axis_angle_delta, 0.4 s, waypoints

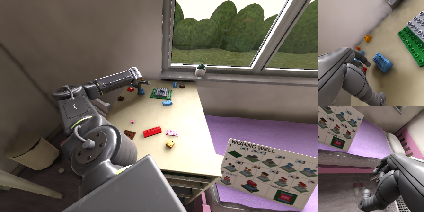R 420 -469 887, 0 0 -100, 99 14 0, 22, tips 14 15 90, 13 63 92, 5 37 62, -8 34 55, -18 33 50. L 353 683 878, -4 13 -99, -51 -85 -9, 41, tips 13 -2 101, 13 -76 102, 5 -36 62, -8 -34 55, -18 -33 50. Base. Head 55 41. Camera 99 69 1299, 43 62 -66, 82 -57 0

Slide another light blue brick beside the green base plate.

right position: 0.0 0.0 0.0; gripper: 2.2; thumb: 0.0 0.0 0.0; index: 0.0 0.0 0.0; middle: 0.0 0.0 -0.1; ring: 0.0 0.0 -0.1; little: 0.0 0.0 0.0
left position: 0.4 10.0 -0.7; rotation: -0.81 0.46 0.36 13.5; gripper: 3.0; thumb: -0.1 -0.9 -0.8; index: 0.0 0.7 -0.8; middle: 0.0 0.0 0.0; ring: 0.0 0.0 0.0; little: 0.0 0.0 -0.1
